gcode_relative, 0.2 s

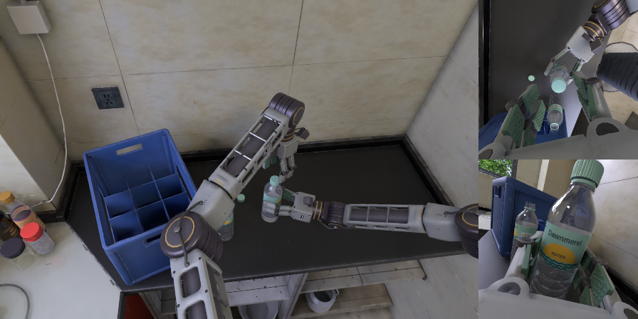R 682 66 158, 40 91 -1, 91 -40 -1, 55. L 682 56 320, 0 -1 -100, -86 -52 1, 60. Camera 55 265 1088, 66 -9 -75, -12 -99 1

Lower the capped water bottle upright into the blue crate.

T1 G91 G1 X0.6 Y-0.5 Z0.9 A0.2 B-0.3 C0.1 S51.9
T2 G91 G1 X1.1 Y-2.5 Z-0.7 A0.2 B-0.2 C-0.6 S59.8
